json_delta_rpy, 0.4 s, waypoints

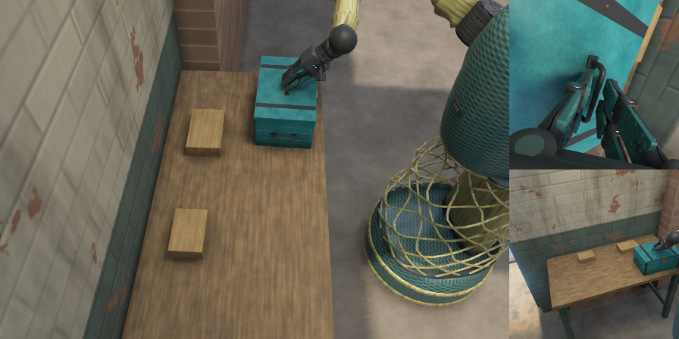R 662 -250 175, 65 -13 -75, 73 -16 66, 17. Camera 902 853 1191, -6 -59 -81, -99 11 0

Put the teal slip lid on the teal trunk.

{"arm": {"position": {"x": -21.9, "y": 4.9, "z": 30.1}, "rotation": {"roll": -0.1, "pitch": -0.1, "yaw": 0.0}}}
